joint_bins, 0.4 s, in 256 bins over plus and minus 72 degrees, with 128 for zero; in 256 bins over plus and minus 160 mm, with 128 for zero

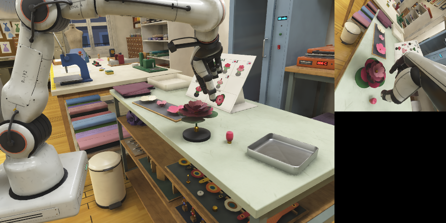R joints 10 17 82 15 87 -133, 664 35 186, 25 -3 -97, 12 99 0, 45, tips 22 21 177, 22 113 179, 9 62 105, -14 57 94, -30 55 85. Torso joints 405. Base. Camera 364 -680 398, 19 92 -34, 97 -22 -6

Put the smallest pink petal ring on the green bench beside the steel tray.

125 120 139 129 134 104 88 128 128 128 128 128 128 128 128 128 128 128 128 128 128 128 128 128 128 128
